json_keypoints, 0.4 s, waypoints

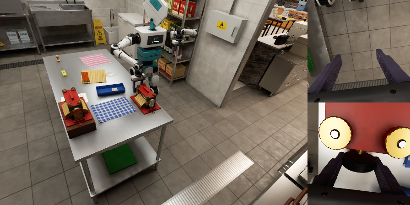R 504 -401 50, 0 0 -100, 0 -100 0, 67. L 372 125 266, 0 0 -100, -1 100 0, 80. Base. Camera 1658 -1068 1005, -62 47 -63, 54 84 10
{"right": {"points": [504.1, -401.3, 170.2, 504.2, -357.5, 50.2, 504.2, -445.0, 50.2]}, "left": {"points": [372.2, 125.0, 385.8, 371.3, 175.0, 265.8, 372.1, 74.7, 265.9]}, "base": [0.0, 0.0, 0.000]}

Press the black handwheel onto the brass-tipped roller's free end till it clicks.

{"right": {"points": [513.8, -400.5, 170.6, 514.7, -361.5, 50.6, 514.7, -439.0, 50.5]}, "left": {"points": [372.4, 125.6, 385.8, 372.1, 175.3, 265.7, 372.0, 75.0, 266.0]}, "base": [-0.4, 0.0, 0.000]}
